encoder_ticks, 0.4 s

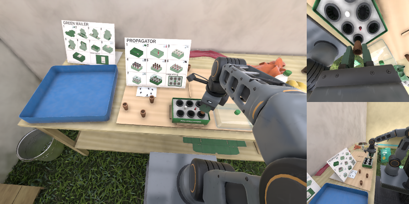R joints 6 -18 132 0 66 -65, 321 -27 115, 0 0 -100, 86 -51 0, 24. Torso joints 218. Base. Camera 13 171 553, 59 3 -81, 6 -100 0
2114,1848,3548,2046,2796,1305,24,218,0,0,2048

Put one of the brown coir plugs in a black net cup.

2112,1859,3560,2044,2773,1307,23,218,0,0,2048
